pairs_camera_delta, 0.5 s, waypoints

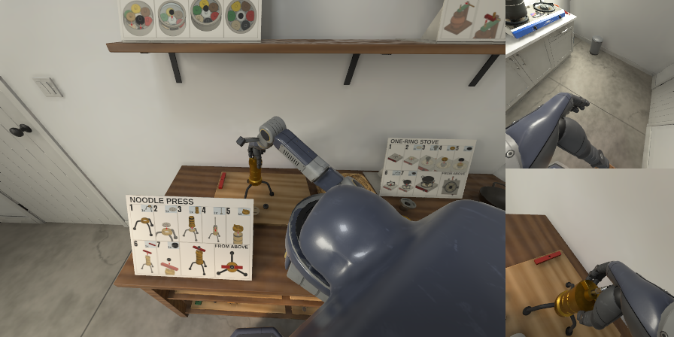R 12 -32 755, 1 76 64, -34 -60 72, 54, tips 13 12 125, 24 81 125, 6 81 125, -10 41 57, -22 41 52. L -558 316 20, -19 9 98, 70 -69 20, 96, tips 15 12 123, 21 -106 124, 4 -106 125, -13 -107 122, -28 -104 102. Base. Head -47 40. Camera 688, 0 -76 -64

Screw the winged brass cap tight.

R: position x=-1 y=-1 z=+1 rotation rx=+0.3 ry=+36.1 rz=+29.9 grip=-14 thumb thumb_x=+4 thumb_y=+30 thumb_z=-6 index index_x=-2 index_y=-14 index_z=-2 middle middle_x=+0 middle_y=-15 middle_z=-3 ring ring_x=-1 ring_y=+1 ring_z=-1 little little_x=+0 little_y=+0 little_z=+0 | L: position x=+0 y=+0 z=+0 | base forward=+0 left=+0 turn_left=+0.0 | head pan=+0.1 tilt=+0.0
